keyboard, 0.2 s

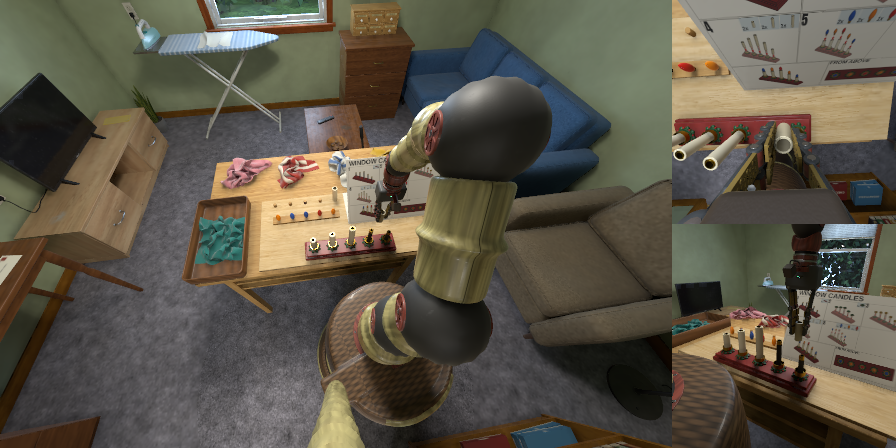R 182 737 491, -1 100 1, 99 1 12, 23. Camera 925, 0 85 52, 100 0 0

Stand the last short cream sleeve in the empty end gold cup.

> d21 r3 s13 x10
